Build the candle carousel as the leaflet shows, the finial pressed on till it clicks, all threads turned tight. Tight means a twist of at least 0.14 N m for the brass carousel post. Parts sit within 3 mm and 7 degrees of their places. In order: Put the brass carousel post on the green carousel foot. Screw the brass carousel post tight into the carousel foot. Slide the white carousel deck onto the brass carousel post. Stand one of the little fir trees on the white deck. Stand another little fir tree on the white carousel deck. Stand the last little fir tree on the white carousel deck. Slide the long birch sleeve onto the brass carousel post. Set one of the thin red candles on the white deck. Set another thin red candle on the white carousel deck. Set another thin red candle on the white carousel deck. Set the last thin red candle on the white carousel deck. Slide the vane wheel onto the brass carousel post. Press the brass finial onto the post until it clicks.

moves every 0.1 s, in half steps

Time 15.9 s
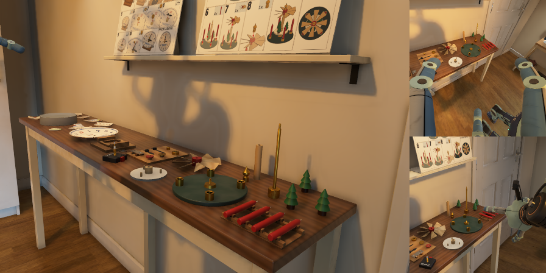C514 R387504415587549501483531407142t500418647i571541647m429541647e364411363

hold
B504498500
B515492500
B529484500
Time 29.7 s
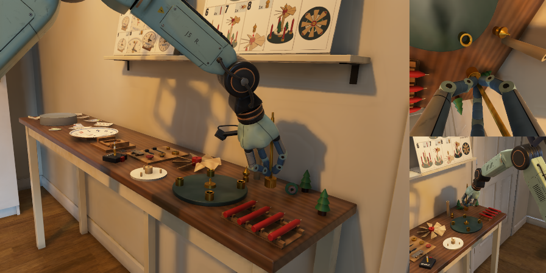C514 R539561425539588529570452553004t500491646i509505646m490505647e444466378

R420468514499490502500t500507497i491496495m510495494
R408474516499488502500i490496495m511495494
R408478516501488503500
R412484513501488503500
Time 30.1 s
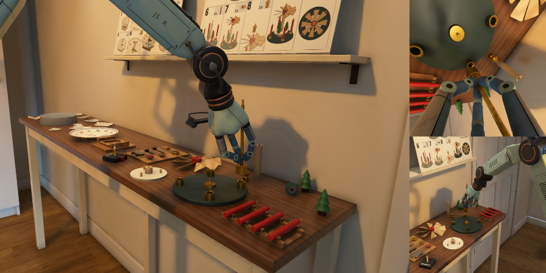C514 R520556428536588532566452558004t500492646i509505646m490506646e431457375

R416490513501488503500
R436502511499492502500
R456512507499494502500
R476520503
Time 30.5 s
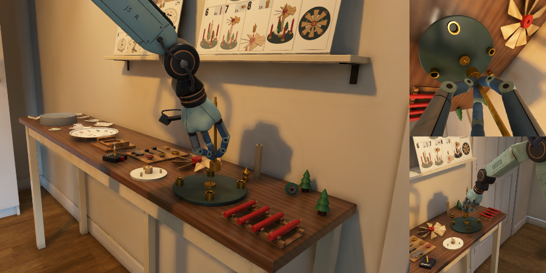C514 R505556431533588534562453563004t500492646i509505646m490506646e423453372

R492518499
R498514499
R500508500
hold
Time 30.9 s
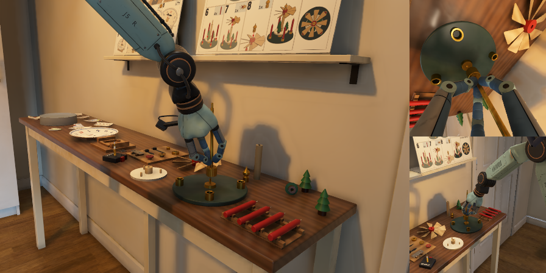C514 R504559431532588534562453563004t500492646i509505646m490506646e424454373

hold
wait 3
R502500501499500502500
R503504499496500505500
R501506498496500507500
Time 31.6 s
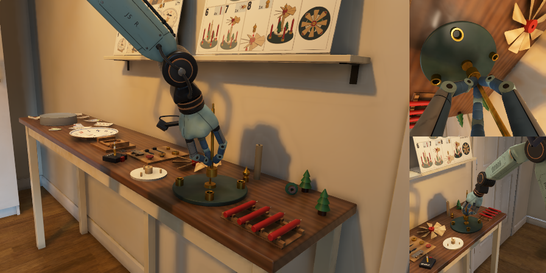C514 R505560431531589533563455563004t500492646i509505646m490506646e425454374

R501506498496500507500
R500506500
R500508500499500502500
R500510500
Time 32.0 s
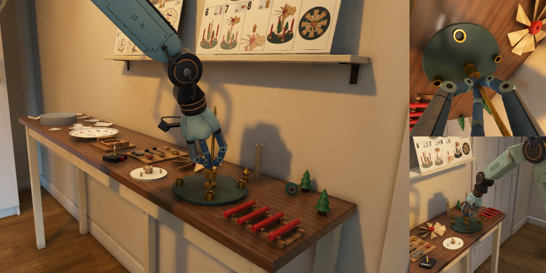C514 R505562430527591532564458564004t500492646i509505646m490506646e427455375

R500510500
R500508500
R500508500
R500508500
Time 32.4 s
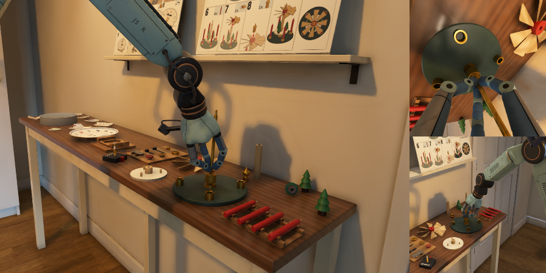C514 R504564430527591532564458564004t500491646i509505646m491505646e428456375

R500498500t500506497i489497494
R502498501
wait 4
R502500501t500505497i491497495m509496495
Rt500502499i496499498m504498498
Rt500499500i501500500m499500500
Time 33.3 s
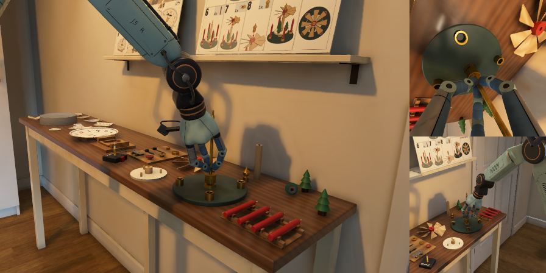C514 R504564430528591532564458564005t500491646i509505646m490506647e427456375

Rt500497500i502501500m498501500
Rt500495500i504502500m496502500
Rt500490500i507505500m493505500
Rt500492500i506504500m495503500
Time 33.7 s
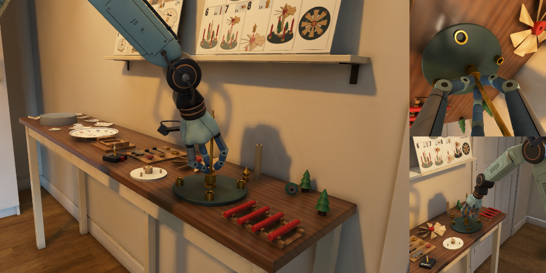C514 R504564430528591532564458564018t500483646i515508646m485509647e427456375

Rt500496500i503502500
hold
hold
R500482500501500498500
R500460500503498497500
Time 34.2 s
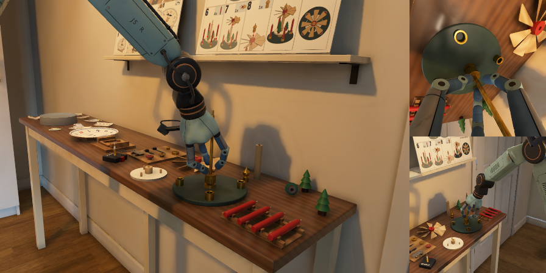C514 R505562430529590533564457564022t500481647i516509646m484510647e426455374

R500440500503498497500
R502428501500496500500
R501434503492492504500
R503450505483486507500
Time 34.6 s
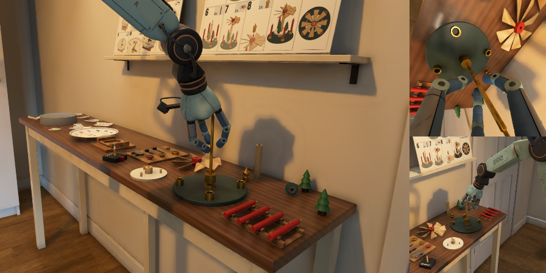C514 R505548430528590533561457567022t500481647i516509646m484510647e421452371

R504460506472466508500
R504466506465444505500
R503472505463426505500
R503478505465416505500
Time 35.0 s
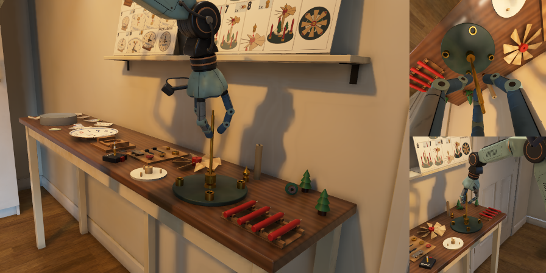C514 R505540431514597517531479593022t500481647i516509646m484510647e427455375

R503482505468408507500
R503486505472404508500
R503492503480400508500
R501496503487400506500
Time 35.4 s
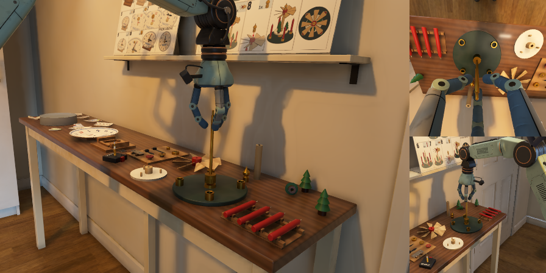C514 R505537431501600502462499592022t500481647i516509646m484510647e435461381

R499498502495398503500
R499498502498398499500
R500500500500396500500
R500500500500396500500
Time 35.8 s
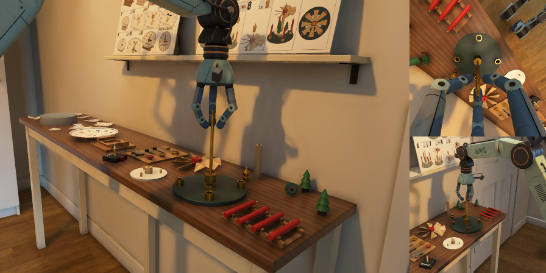C514 R505537432499600499408500538022t500481647i516509646m484510647e436463383

R500500500502400501500
R500500500502406501500
R500500500501424498500
R500500500501448498500
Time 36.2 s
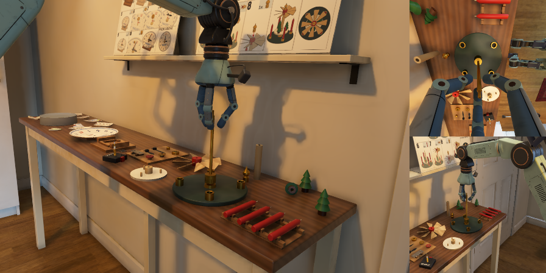C514 R505537432500600499404499471022t500481647i516509646m484510647e436463382

R500500500500472500500
hold
hold
hold
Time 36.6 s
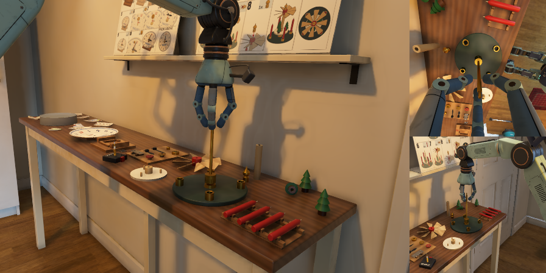C514 R505537432500600499409499460022t500481647i516509646m484510647e436463383

R499500497
R497500497
R499500497503500499500
hold
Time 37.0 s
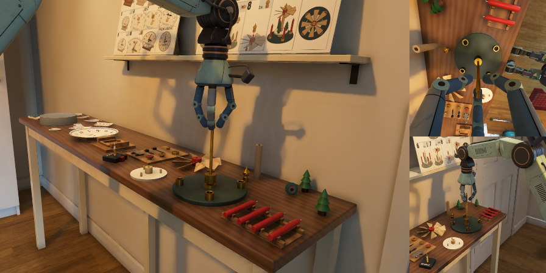C514 R505537431500600500408500460022t500481647i516509646m484510647e435462382

R500500500500500500500
R500500500
Rt500505500i496498500m504497500
hold
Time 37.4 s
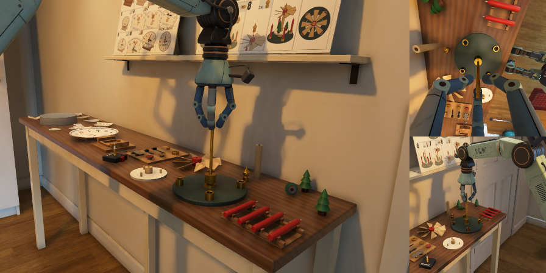C514 R505537431500600500408500460018t500484647i515509647m485508647e435462382

Rt500505500i496498500m504497500
Rt500505500i496497500m505498500
Rt500505500i496497500m505498500
Rt500505500i496497500m505498500
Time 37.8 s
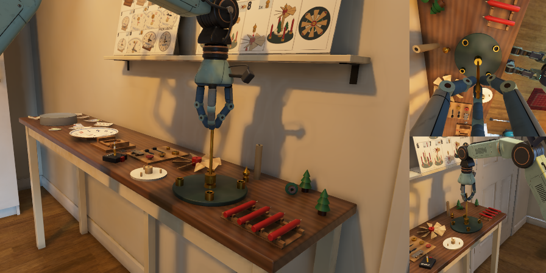C514 R505537431500600500408500460007t500489647i511506647m491506647e435462382

Rt500501500i497499500m505497500
Ri500500499m505497500
Rt500505498i494497497m504497497
Rt500510495i488493493m510494493
Rt500511495i486492493m511494492
Rt500510495i488492493
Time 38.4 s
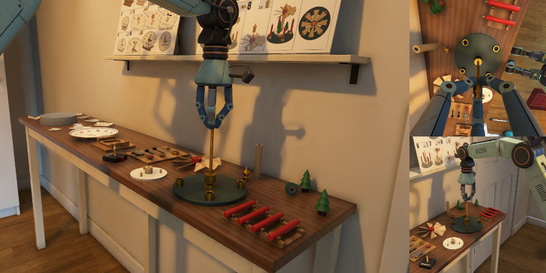C514 R505537431500600500408500460003t500491647i509505647m493504647e435462382

hold
hold
R500500500500524500500
R500500500500550500500
R500500500499580502500
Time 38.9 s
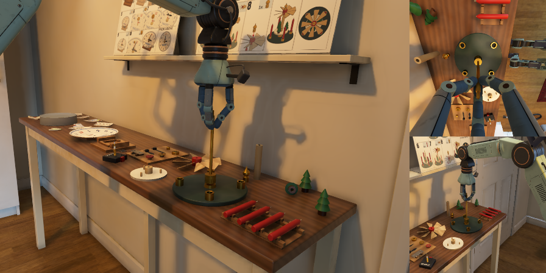C514 R505537431500600500401500484003t500491647i510504647m494505646e435462382

R500500500499602502500i487493492m511493493
R498500499500614500500t500511494i485493491m511492492
R498500499500616500500t500512493i483494490m512490491
R498500499499614502500t500514492i482493489m513489490
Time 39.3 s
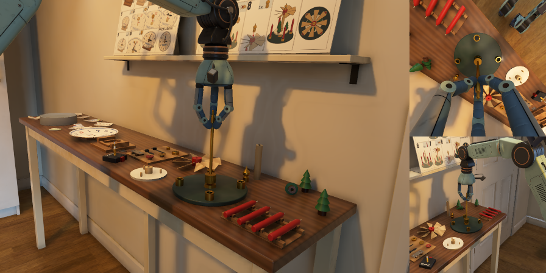C514 R505537431500600500424500564002t500491647i510503646m494505646e435462382

R498500499499614502500
R498500499499616502500t500513493i482494490
R496498501499616502500
R496500501499616502500
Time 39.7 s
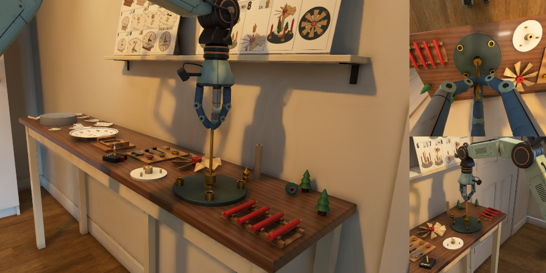C514 R506537431500600500501500600002t500491647i510503646m494505646e436462382

R496500501500616500500
R495498503500614500500m513488490
R497500503499614502500
R497500503499616502500
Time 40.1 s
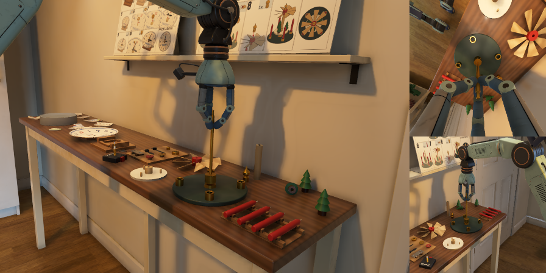C514 R505537431500600499577501564002t500491646i509504646m494505646e435462382

R497498503500616500500
R497500503502614501500
R497500503502614501500
R499500504500616500500
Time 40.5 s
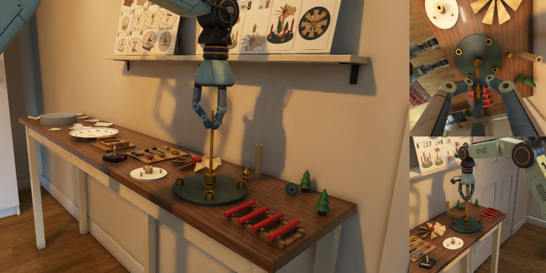C514 R505537430500600500598500482002t500491646i509504646m494505646e435462382

R498500506500616500500t501513493i482494490m513487490
R499500504500616500500
R499500504499616502500
R501500504500616500500
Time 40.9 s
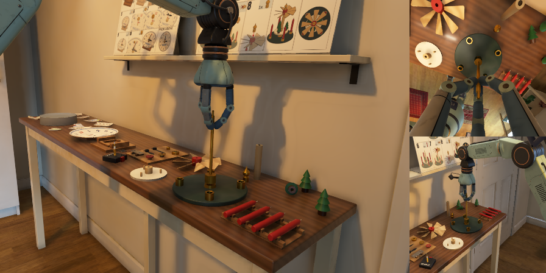C514 R505537431500600499549500413002t500491646i509505647m493505646e435462382

R501500503500614500500
R499500502500614500500
R501500503500616500500
R499500502500616500500t501513493m513486489
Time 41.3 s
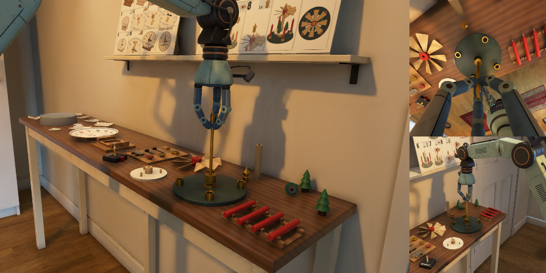C514 R505537431500600500465500406002t500491646i509505647m493505646e435462382

R500500500500608500500
R500500500500566500500
R500500500500524500500
hold
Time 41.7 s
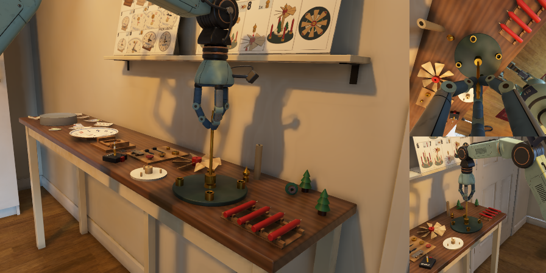C514 R505537431500600500430500428002t500491646i509505647m493505646e435462382

hold
R500500500500452500500t501510495i486495493m510491493
R500500500500404500500t500503499i495498498m503496498
R500500500500388500500t500499500i501500500m499501500
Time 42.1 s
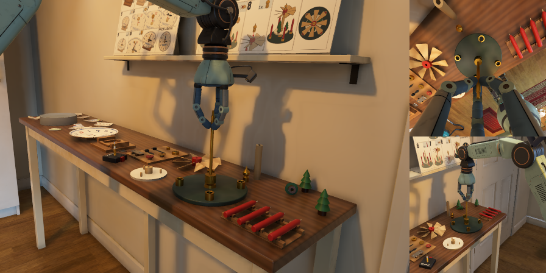C514 R505537431500600500470500405004t500490647i509506647m492504647e435462382

R499500502500388500500t500497500i503500500m498503500
R499500502502390501500t500495499i505501499m497503499
R500500500503390499500t500494499i505502499m495504499
R501500498501390498500t500496500m495503500
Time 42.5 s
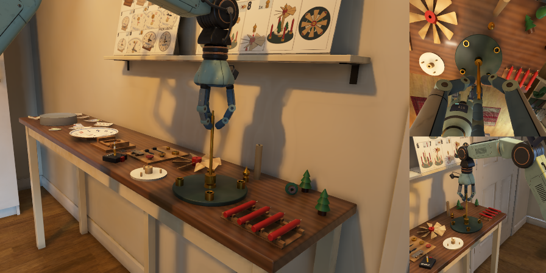C514 R505537431500600500551500414014t500485646i514508646m488507646e435462382

R500500500500390500500i501501500
R501500503500388500500m499500500
R500500500500388500500
R500500500501388498500
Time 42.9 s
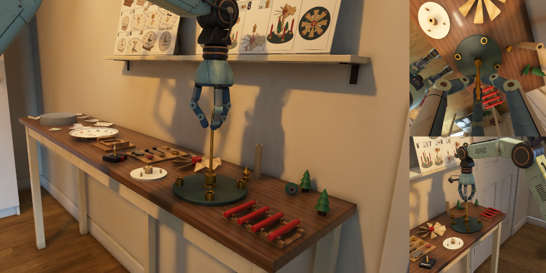C514 R505537431500600500598500481017t500484647i515508646m486508646e435462382

R500500500501390498500
R500500500500390500500
R500500500500390500500
R500500500500390500500
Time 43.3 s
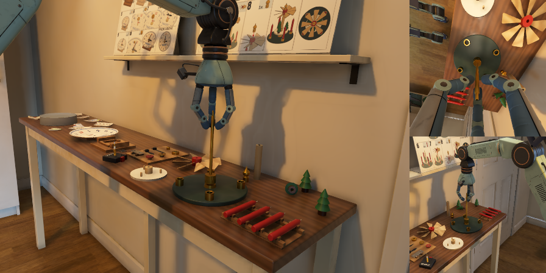C514 R505537431500600500580500561017t500484647i514508646m486508646e435462382

R500498500500390500500
R500500500500390500500
R500500500500390500500
R500500500501390498500
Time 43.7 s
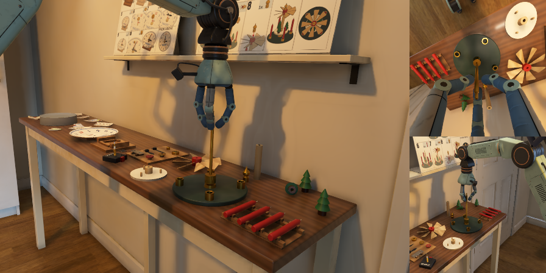C514 R505537431500600500509500600017t500484647i514508646m486508646e435462382

R500500500501390498500
R500500500500388500500
R500500500500388500500
R500500500500390500500
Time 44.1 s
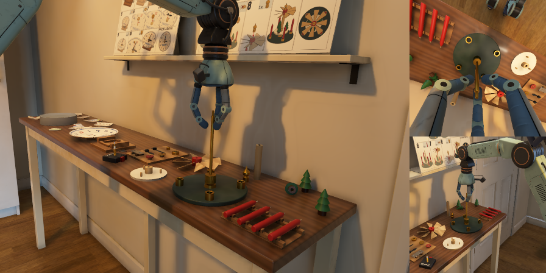C514 R505537431500600500431500572017t500484647i514508646m486508646e435462382

R500500500501390498500
R500500500501390498500
R500500500500390500500
R500500500500390500500
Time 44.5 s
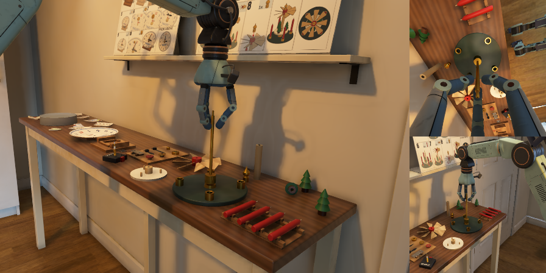C514 R505537431500600500400500497017t500484647i514508646m486508646e435462382

R500500500501396498500
R500500500501436498500
R500500500500478500500
hold
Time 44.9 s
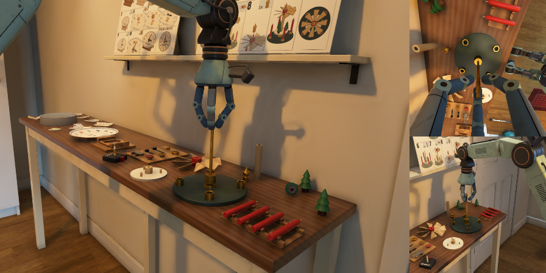C514 R505537431500600500409500459017t500484647i514508646m486508646e435462382

hold
Rt500505500i496498500m503498500
hold
Rt500505500i496498500m503498500
Rt500505500i496498500m504498500
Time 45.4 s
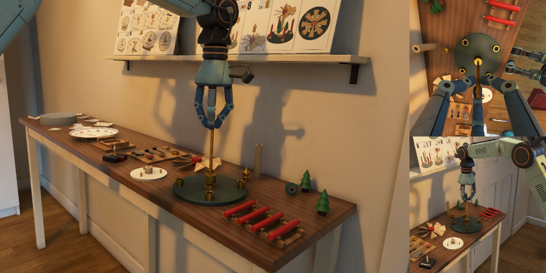C514 R505537431500600500409500459009t500489647i511507647m488506646e435462382

Rt500505500i496498500
Rt500500499i501500500m504498501
Rt500499499i501500499m504498500
Rm504497500
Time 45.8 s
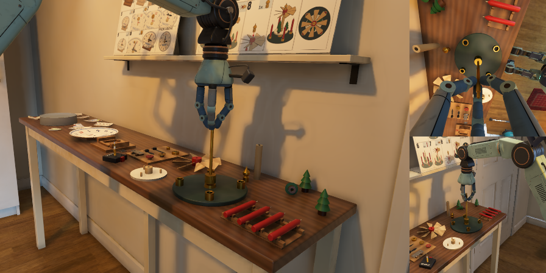C514 R505537431500600500409500459006t500489647i511507647m492505647e435462382

Rt500504499i496497498m503498498
R500500500t500508497i490495496m508496495
Rt500510495i487493493m511494492
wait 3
R500498500500524500500
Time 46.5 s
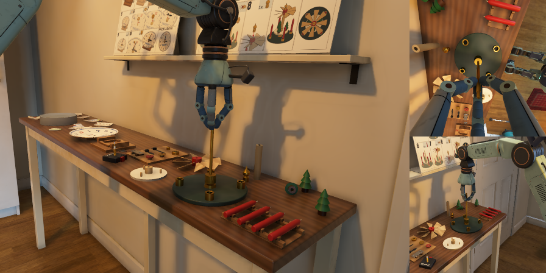C514 R505537431500600500408500461003t500491646i510506646m494504646e435462382

R500498500500552500500
R500498500500580500500
R500500500500602500500
R498500499499612502500t500510495i486494492m510493493
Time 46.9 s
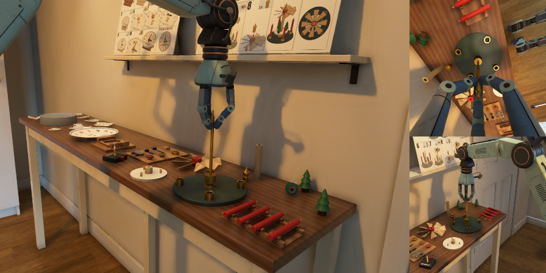C514 R505537431500600500403500526003t500490646i511504646m495504646e435462382

R498498499499616502500t500511494i484494491m511491492
R498498499499614502500t500513493i482494490m512491491
R496498499500614500500i481494490m513490491
R496498499500616500500
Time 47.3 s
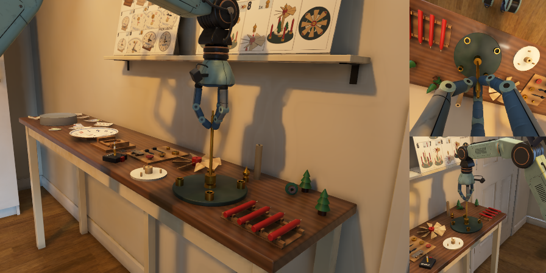C514 R506537431500600500457500590002t500490646i510504646m494504646e435462382

R496498501499616502500i482494490
R496500501499616502500
R496500501499616502500
R495498503502616501500
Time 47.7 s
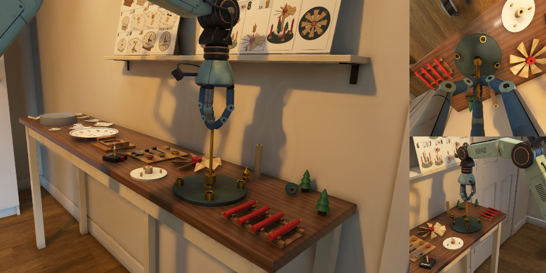C514 R506537431500600500542500591002t500490646i509505646m494504646e436462382

R495500503502616501500
R494500504499616502500
R494500504499616502500
R496500505500616500500
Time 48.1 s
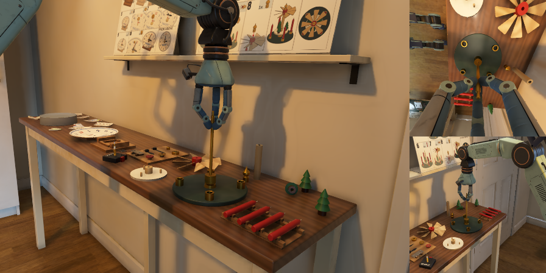C514 R505537430500600499597500525002t500491646i509505646m493504646e435462382

R496500505502614501500
R498500508502616501500
R498500506499614502500
R498500506499614502500
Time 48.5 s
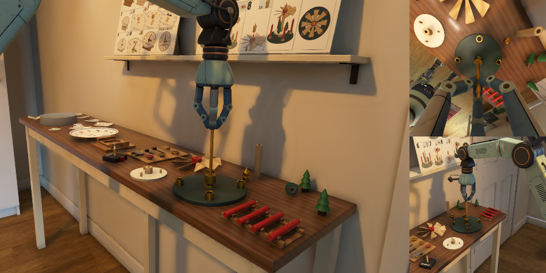C514 R505537430499600499582500442002t500491646i509506646m493504646e435462382

R500500506500616500500
R500498506500614500500
R501500504500614500500
R501500504500616500500
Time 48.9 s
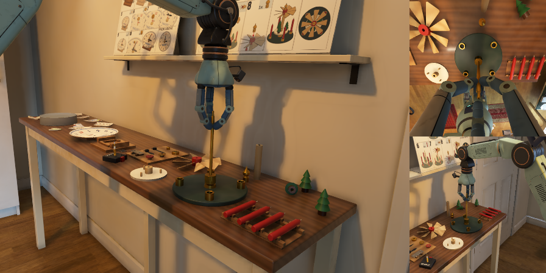C514 R505537431499600499508500400002t500492646i509506646m494504646e435462382

R501500503500616500500i482492489m513489490
R501500503500614500500
R501498503500608500500
R499498502500568500500
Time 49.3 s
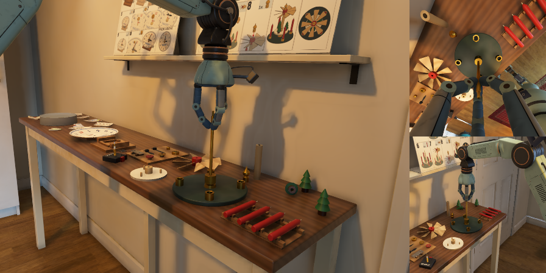C514 R505537431500600500434500425002t500492646i509506647m494504646e435462382

R500500500
Rt499510494i483494490m510491492
R500498500500500500500t499508496i486495492m508492494
hold
R500500500500492500500t500506497i489496495m506494496
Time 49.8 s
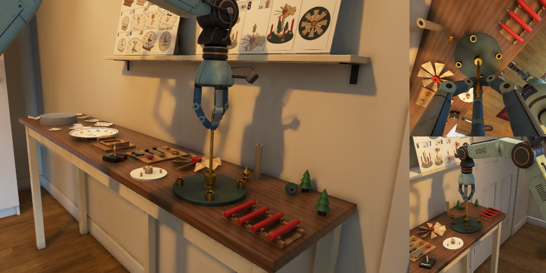C514 R505537431500600500431500428002t500491646i510506647m493504646e435462382

R500500500500452500500t500502499i496499499m502498499
R500500500501408498500t500499500i501500500m499501500
R500500500501390498500t500497500i503501500m498502500
R500500500500388500500t500495499i504502499m496502499
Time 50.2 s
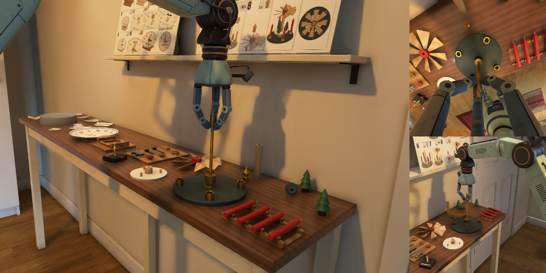C514 R505537431500600500491500400008t500489646i512508647m491505647e435462382

R502500501500390500500t500495500i505502500m494504500
R502500501500390500500i503501500m495503500
R500500500500390500500i501500500
R500500500500388500500t500499500
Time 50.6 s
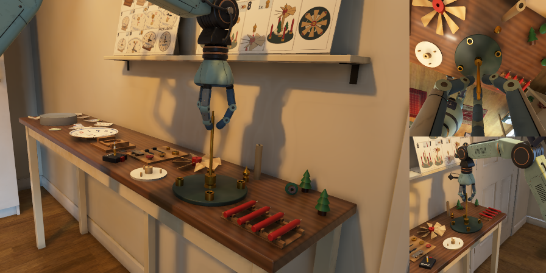C514 R505537431500600500568500426017t500485646i515509647m486508646e435462382

R500500500502388501500
R500500500502388501500
R500500500501390498500
R500500500501390498500
